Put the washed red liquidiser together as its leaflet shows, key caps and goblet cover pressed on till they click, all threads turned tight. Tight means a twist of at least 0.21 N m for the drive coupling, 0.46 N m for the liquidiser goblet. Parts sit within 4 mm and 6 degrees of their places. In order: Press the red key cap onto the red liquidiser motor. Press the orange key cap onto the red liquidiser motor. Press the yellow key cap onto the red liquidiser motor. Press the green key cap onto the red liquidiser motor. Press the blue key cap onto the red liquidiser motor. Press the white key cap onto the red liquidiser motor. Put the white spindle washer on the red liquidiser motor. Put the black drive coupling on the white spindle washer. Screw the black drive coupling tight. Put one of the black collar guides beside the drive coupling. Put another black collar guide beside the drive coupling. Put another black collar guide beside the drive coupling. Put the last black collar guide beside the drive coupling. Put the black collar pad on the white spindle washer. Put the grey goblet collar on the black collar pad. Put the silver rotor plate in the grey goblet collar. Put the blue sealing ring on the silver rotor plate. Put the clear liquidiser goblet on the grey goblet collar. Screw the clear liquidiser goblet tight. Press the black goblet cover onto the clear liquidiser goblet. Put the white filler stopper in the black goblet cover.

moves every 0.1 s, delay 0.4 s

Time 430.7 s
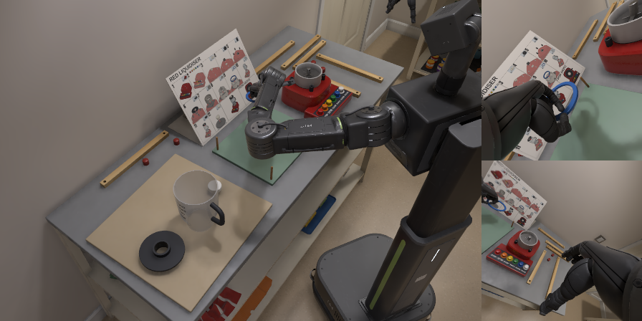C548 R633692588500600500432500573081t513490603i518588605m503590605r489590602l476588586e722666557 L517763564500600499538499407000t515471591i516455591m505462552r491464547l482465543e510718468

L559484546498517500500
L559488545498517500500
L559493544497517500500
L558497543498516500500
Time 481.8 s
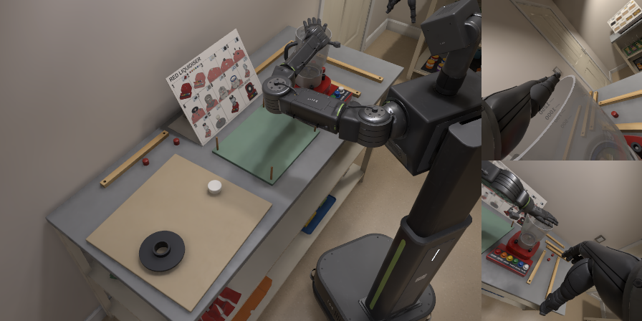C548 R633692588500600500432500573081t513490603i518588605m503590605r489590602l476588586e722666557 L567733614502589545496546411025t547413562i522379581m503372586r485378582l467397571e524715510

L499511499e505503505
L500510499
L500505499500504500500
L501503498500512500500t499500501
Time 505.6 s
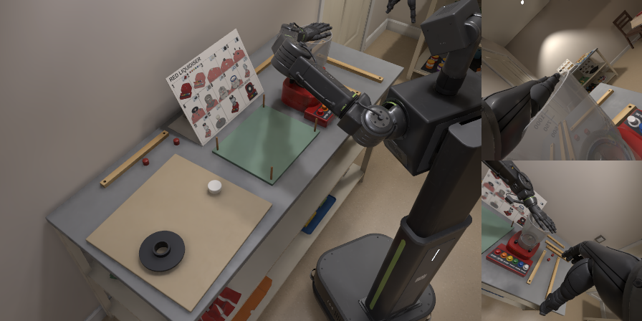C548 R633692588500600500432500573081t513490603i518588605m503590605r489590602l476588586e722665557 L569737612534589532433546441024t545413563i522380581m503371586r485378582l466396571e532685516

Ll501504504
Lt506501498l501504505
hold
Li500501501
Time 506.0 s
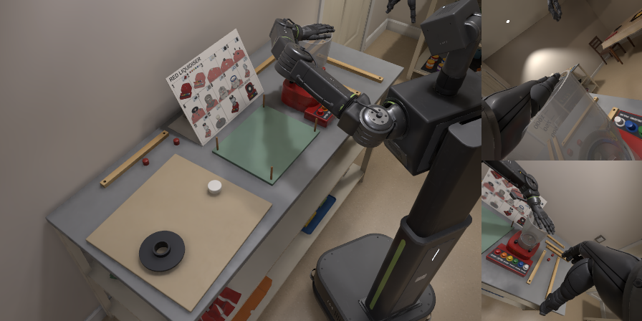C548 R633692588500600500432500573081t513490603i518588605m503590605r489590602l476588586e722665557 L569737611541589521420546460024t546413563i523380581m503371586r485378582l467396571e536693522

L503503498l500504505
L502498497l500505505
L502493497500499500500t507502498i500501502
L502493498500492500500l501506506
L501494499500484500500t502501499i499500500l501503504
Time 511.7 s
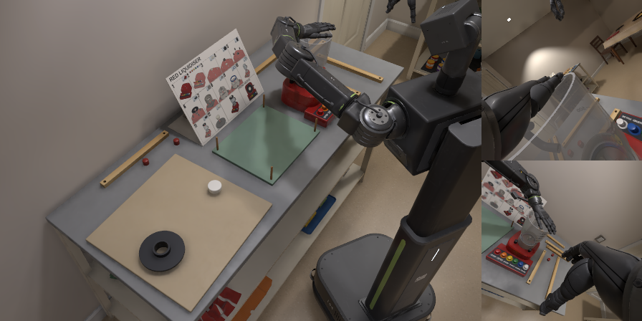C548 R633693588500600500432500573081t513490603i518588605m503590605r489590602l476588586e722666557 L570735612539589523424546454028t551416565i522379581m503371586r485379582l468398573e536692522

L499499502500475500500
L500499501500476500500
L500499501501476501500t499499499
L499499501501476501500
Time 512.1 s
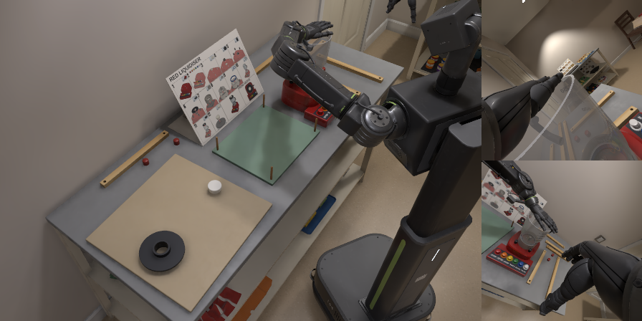C548 R633692588500600500432500573081t513490603i518588605m503590605r489590602l476588586e722666557 L570735613531589534441546433026t549415564i522379581m503371586r485379582l467397572e531685514

L499500501500475501500
L499500501500475500500
L499500501500477500500
L499504501500483500500
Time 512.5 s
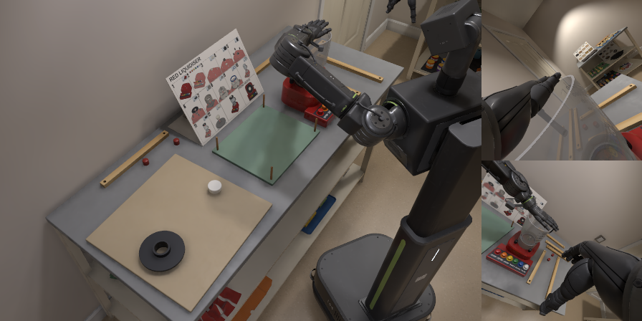C548 R633692588500600500432500573081t513490603i518588605m503590605r489590602l476588586e722665557 L569735614522589540458546421025t547413563i522379581m503371586r485379582l467397571e531681512

L499510500
L500515501501496501500
L500516502
L500516502501500500500
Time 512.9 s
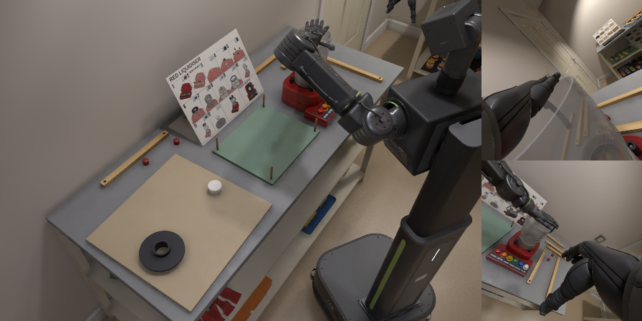C548 R633692588500600500432500573081t513490603i518588605m503590605r489590602l476588586e722665557 L568735615509589545483546413025t547413562i522379581m503371586r485379582l467397571e534675512

L501517503501502500500
L502517503502508499500
L502517502503516499500
L502517501503522498500t501502503l500502502
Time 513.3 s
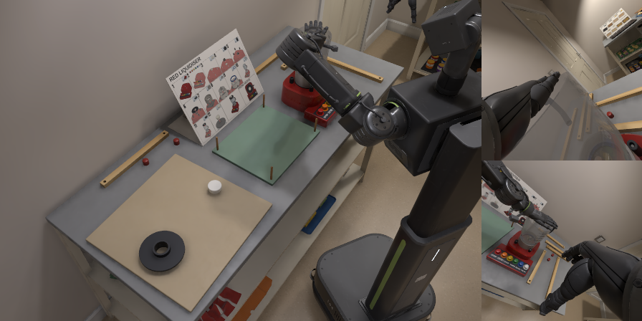C548 R634692587500600500432500573081t513490603i518588605m503590605r489590602l476588586e722665557 L568737615507589545486545412023t547412560i522379581m503371586r485379582l467396571e535676514

L503517500503525498500
L503516500503526498500t501503504l500502503
L503516500503526498500l501502503
L503516500503527498500t502503505l501503503
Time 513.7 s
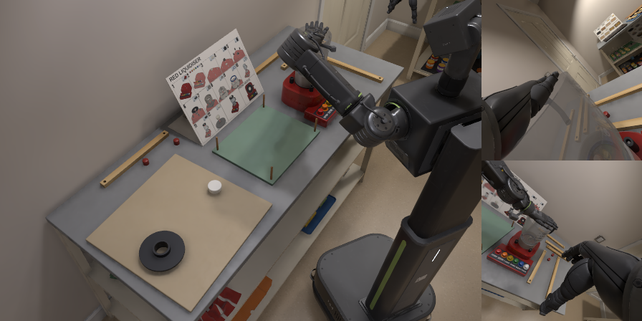C548 R634692587500600500432500573081t513490603i518588605m503590605r489590602l476588586e722666557 L569737615511590543475544414023t546411559i522379581m503371586r485378582l466396570e534677514

L503516500502527497500l501503503
L503516500502527497500t501504507
L502517500502526497500
L502517499502527497500t503505507
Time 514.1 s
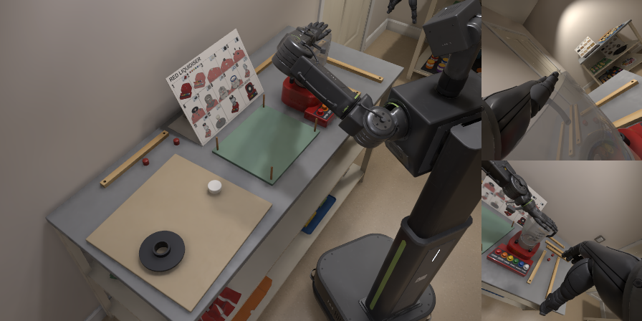C548 R634692587500600500432500573081t513490603i518588605m503590605r489590602l476588586e722666557 L569737614521590539456544422023t546411559i522379581m503371586r485378582l466396570e532682513

L501517498501527498500t503505507l502503503
L501517497501527498500t503506508l503503503
L501517498501526498500t503506508l503503504
L500517498501519498500
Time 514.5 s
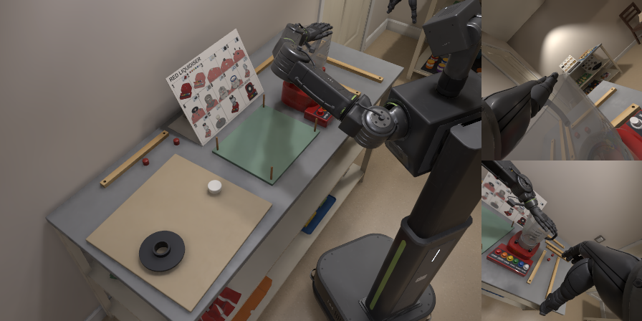C548 R634692587500600500432500573081t513490603i518588605m503590605r489590602l476588586e722666557 L570737613531589532437545437022t544410560i522379581m503371586r485379582l465397571e531688516

Lt507507508l504503504
L501517500t509508507l504502503
hold
Lt508507506
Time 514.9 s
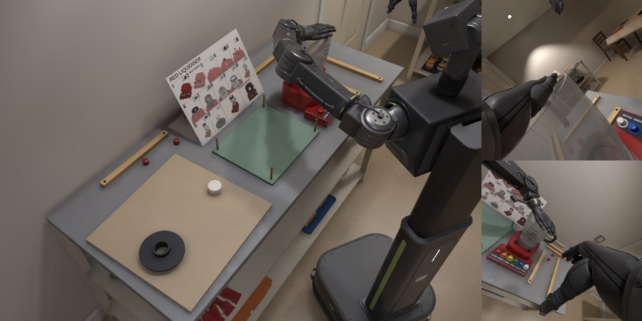C548 R634692587500600500432500573081t513490603i518588605m503590605r489590602l476588586e722666557 L571737611539589523421545458022t542410561i522379581m503371586r485379582l465397571e536695523

Lt508507507
L500510500t510509507
L498498499500504499500t511510507
L497492499500499499500t510509507
L498492499500491500500t511510507l501503503
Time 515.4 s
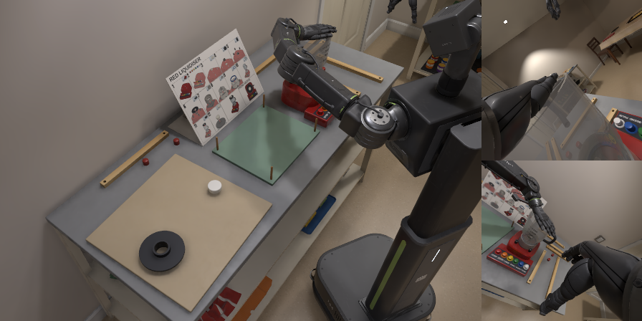C548 R634692587500600500432500573081t513490603i518588605m503590605r489590602l476588586e722666557 L571737611540589522420545459022t542410561i522379581m503371586r485379582l467396571e537696524

L499495498501483500500t509508505
L500497497501479500500t508507504l498499498
L500499498501477500500t504504502l498498497
L500500501501476500500
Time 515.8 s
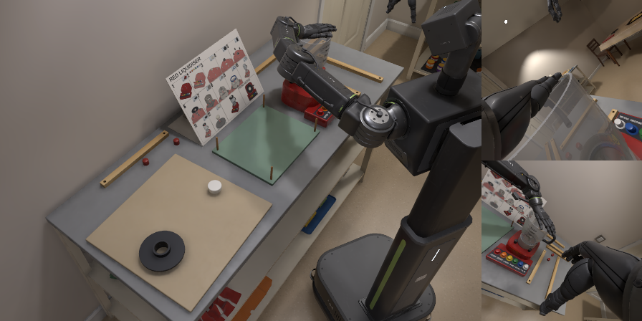C548 R633693589500600500432500573081t513490603i518588605m503590605r489590602l476588586e722666557 L570736613540589521422545457028t551416565i522379581m503371586r485379582l469399574e536694522

L500501502501475500500t497499500l499499499
L500501503501475501500t494499502
L500504502501479501500t493498502
L500508501t493497500
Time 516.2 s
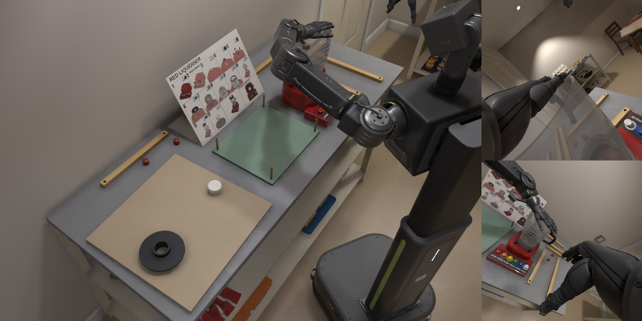C548 R633692588500600500432500573081t513490603i518588605m503590605r489590602l476588586e722666557 L570735612535589529433546442032t556420567i522379581m503371586r485379582l467398572e531690517

L500514500t494497500
L500518502500498500500t493497501
L501519503500499500500t493499504
L501518503
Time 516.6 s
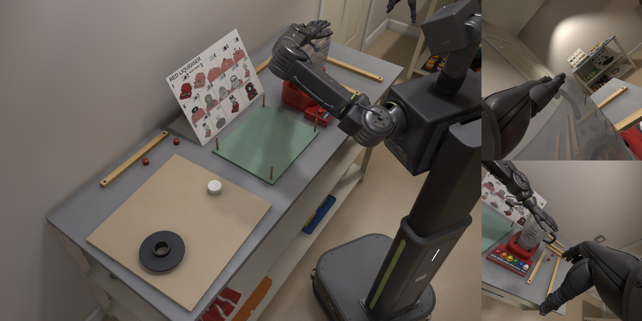C548 R633692588500600500432500573081t513490603i518588605m503590605r489590602l476588586e722665557 L570735614526589538450546427030t553419566i522379581m503371586r485379582l467397572e529685512

L502518504500504500500t494501506
L502518504500512500500t494502506l500501501
L502517503500519500500t493502507
L501517503500524499500t494503507
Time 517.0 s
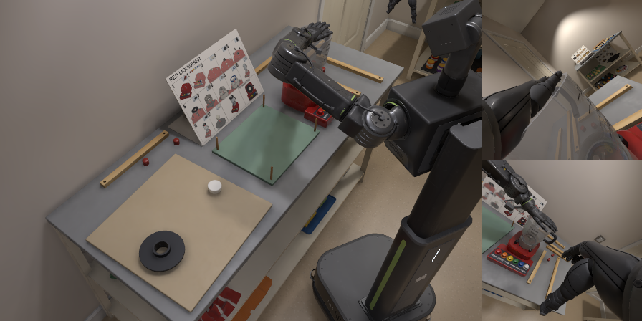C548 R633692587500600500432500573081t513490603i518588605m503590605r489590602l476588586e722665557 L570737613525588540453547426026t551414561i522379581m503371586r485379582l467397571e529686513

L501517503500526499500t496503507l501501502
L501518503500527499500t500504507l501500501
L502518503500528498500
L503518503499529498500t505506506
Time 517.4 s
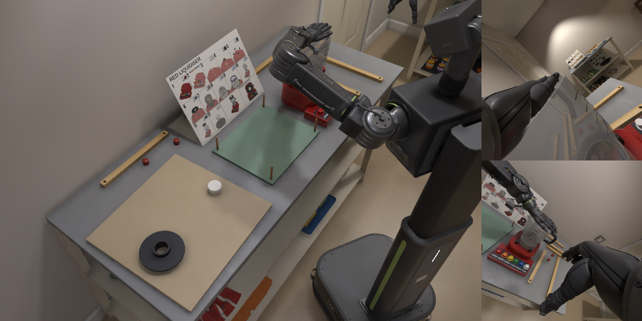C548 R634692586500600500432499573081t513490603i518588605m503590605r489590602l476588586e722666557 L570737612529589535442546433023t543411562i522379581m503371586r485379582l466397571e529689514

L503519503499525498500t508507506
L503518502499518498500t509507506l499500500
Lt510507505
L502517501t512507505
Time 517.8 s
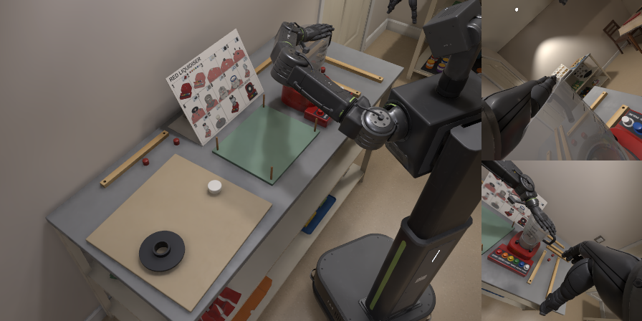C548 R633692586500600501432500573081t513490603i518588605m503590605r489590602l476588586e722666557 L570737611537589527426546451022t538410563i522379581m503372586r485379582l467396571e533695519

Lt513508505
Lt514508505
L501516501t515509505
L501512501500503499500l501501500
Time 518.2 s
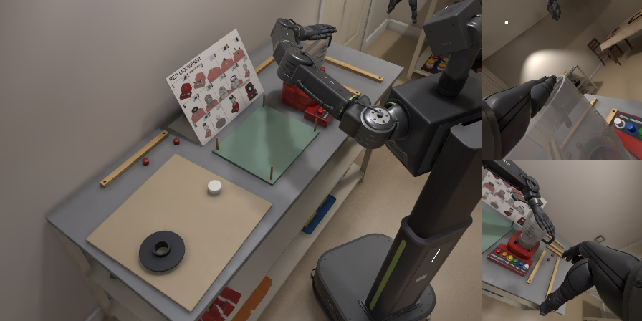C548 R634692587500600500432500573081t513490603i518588605m503590605r489590602l476588586e722666557 L571737611541589522421546460022t537410562i522379581m503372586r485379582l466396571e536697523

L499507500t515509505
L498501499t516510505l500500499
L498494497501503500500t515510505l500501500
L499486496t512509505l500500501
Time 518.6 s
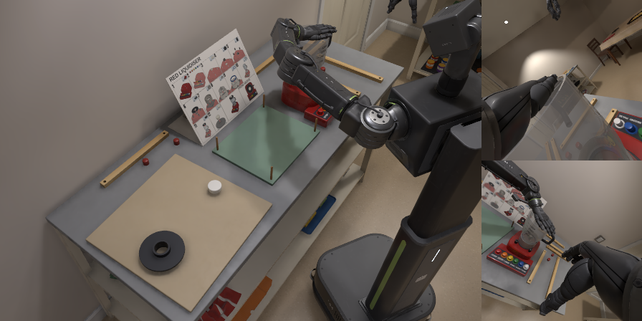C548 R634692587500600500432500573081t513490603i518588605m503590605r489590602l476588586e722666557 L571737611540589521421546459023t540411561i522379581m503372586r485379582l466396571e536698524

L499478495t503505506l500501501
L499471496t497502505l500500501
L500465497t494496500
L501463498t493494498
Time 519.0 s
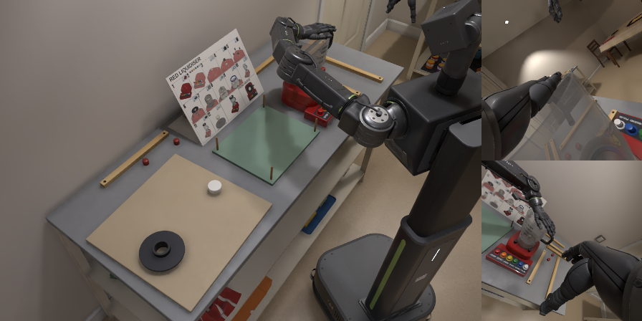C548 R633693589500600500432500573081t513490603i518588605m503590605r489590602l476588586e722666557 L570736612541589520420546460029t553418563i522379581m503372586r485379582l467397571e536697523

L501463498t495494496
L501467498t497496496
L500472498
L500482498
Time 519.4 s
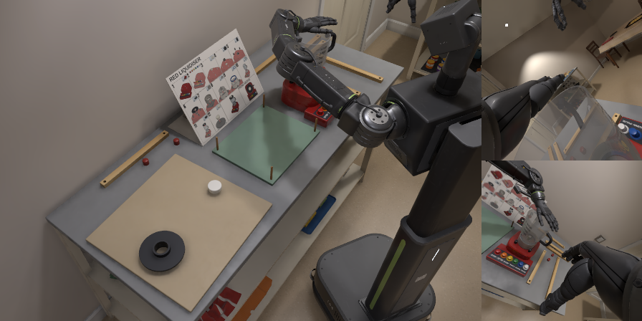C548 R633692588500600500432500573081t513490603i518588605m503590605r489590602l476588586e722665557 L570726611541589520420546462029t550417566i522379581m503372586r485379582l467397572e537692522

hold
hold
hold
hold
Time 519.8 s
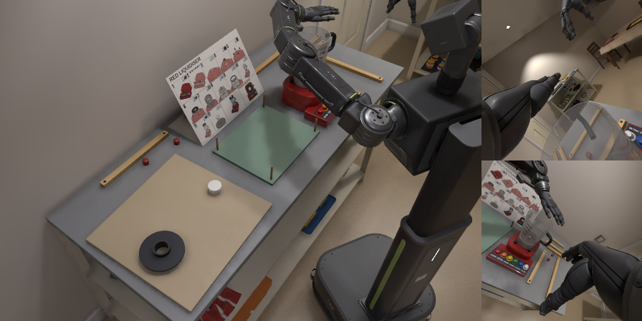C548 R633692588500600500432500573081t513490603i518588605m503590605r489590602l476588586e722665557 L570717611541589520420546462025t547413563i522379581m503372586r485379582l467397572e538688522

hold
hold
hold
L501500498
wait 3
Lt503501501i500501502
L500500498t516516510i499508509m501505505r500507507l500501501
Lt518540525i499515515m501517513r502540519l502518513
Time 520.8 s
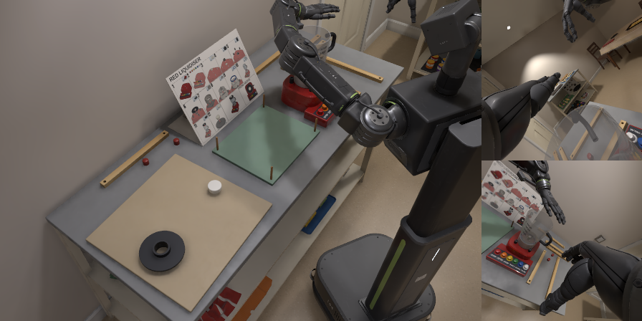C548 R633692588500600500432500573081t513490603i518588605m503590605r489590602l476588586e722665557 L570716611541589520420546462025t547413562i522379581m503372586r485379582l467397572e538687522

Lt499564537i498523518m502527517r505576504l509552511
Lt464576534i498523515m501532514r506575471l514566487
Lt451562518i499517509m501523507r504546458l512549466
Lt464538504r502514470l509519468
Lt484517497
